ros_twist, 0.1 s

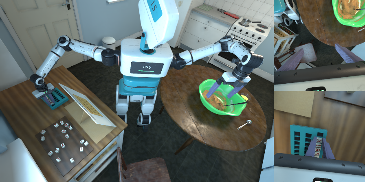R 133 -695 46, -1 0 -100, 74 -67 0, 22. L 337 424 429, 0 0 -100, 0 100 0, 128. Base. Camera 805 -179 1003, -64 14 -75, 7 99 12

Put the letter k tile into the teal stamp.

right_twist: {linear: {x: 0.000, y: 0.000, z: 0.000}, angular: {x: 0.00, y: 0.00, z: 0.00}}
right_gripper: {position: 0.032}
left_twist: {linear: {x: 0.000, y: 0.000, z: 0.000}, angular: {x: 0.00, y: 0.00, z: 0.00}}
left_gripper: {position: 0.128}
cmd_vel: {linear: {x: 0.000, y: 0.000}, angular: {z: 0.00}}
